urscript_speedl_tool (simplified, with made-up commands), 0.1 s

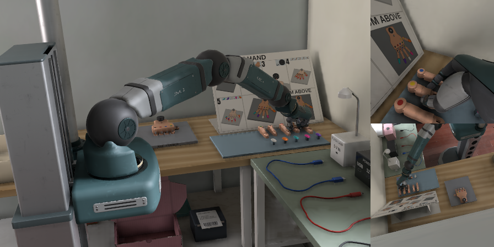R 373 568 1543, -9 84 54, 99 0 16, 5, tips 15 33 124, 15 61 125, 6 44 69. Base. Camera 591, -2 32 95, 100 6 0

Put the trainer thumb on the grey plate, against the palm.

speedl(in_tool([0.013, 0.000, -0.020, 0.00, 0.00, 0.00]), a=5)
rq_move(255)
set_thumb([0.000, 0.000, 0.000])
set_index([0.000, 0.000, 0.000])
set_middle([0.000, 0.000, 0.000])
set_base([0.000, 0.000, 0.00])
